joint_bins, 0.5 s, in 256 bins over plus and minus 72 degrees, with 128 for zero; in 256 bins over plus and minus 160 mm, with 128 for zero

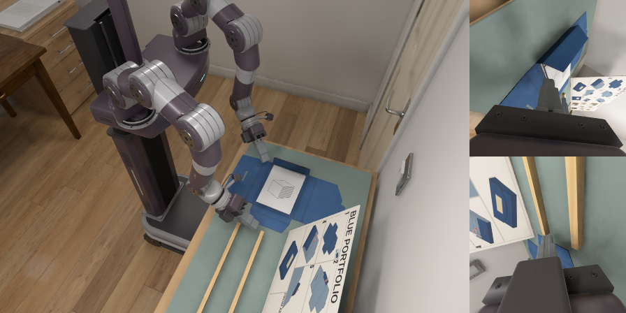R joints 20 61 31 105 -16 -68 85, 474 -281 40, 79 -2 -61, -61 2 -79, 0. L joints -25 46 52 93 -13 -64 -93, 425 -30 55, 62 -51 -60, 46 -39 80, 0. Torso joints 846. Base. Camera 623 -752 1012, -25 57 -79, 93 38 -2

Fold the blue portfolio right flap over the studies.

128 133 128 124 129 128 128 0 130 139 125 117 117 132 127 0 128 128 128 128
